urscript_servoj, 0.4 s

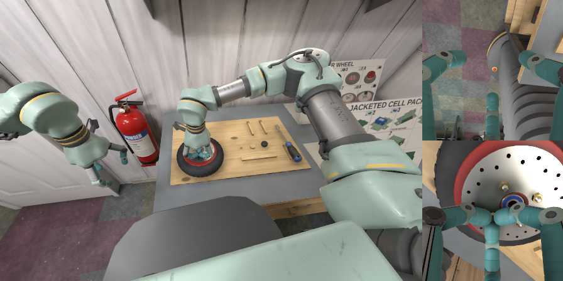R joints 98 19 -107 108 -113 88 -46, 438 -43 78, 0 -1 -100, 30 -95 1, 4, tips 0 -10 132, 9 6 133, -9 5 132. L joints 99 54 -94 127 -119 109 -20, 393 241 148, 0 0 -100, 54 -84 0, 70, tips 0 43 147, 37 -21 147, -37 -21 147. Torso joints 386. Base. Head -13 49. Camera 102 -15 557, 63 -14 -76, -22 -98 0
servoj([1.7153, 0.3338, -1.8747, 1.8909, -1.9731, 1.5338, -0.7968]) # right
rq_move(247) # right
set_thumb([0.000, -0.010, 0.132]) # right
set_index([0.009, 0.006, 0.133]) # right
set_middle([-0.009, 0.005, 0.132]) # right
servoj([1.7278, 0.9489, -1.6392, 2.2173, -2.0791, 1.8960, -0.3427]) # left
rq_move(130) # left
set_thumb([0.000, 0.043, 0.147]) # left
set_index([0.037, -0.021, 0.147]) # left
set_middle([-0.037, -0.021, 0.147]) # left
set_torso([0.386])
set_base([0.000, 0.000, 0.0000])
set_head([-0.2201, 0.8607])

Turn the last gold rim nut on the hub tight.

servoj([1.6201, 0.3606, -1.7498, 1.8892, -2.0892, 1.6806, 0.2693]) # right
rq_move(255) # right
set_thumb([0.000, -0.002, 0.128]) # right
set_index([-0.001, -0.002, 0.125]) # right
set_middle([0.001, 0.000, 0.125]) # right
servoj([1.7284, 0.9475, -1.6390, 2.2167, -2.0791, 1.8967, -0.3423]) # left
set_base([0.000, 0.000, 0.0001])
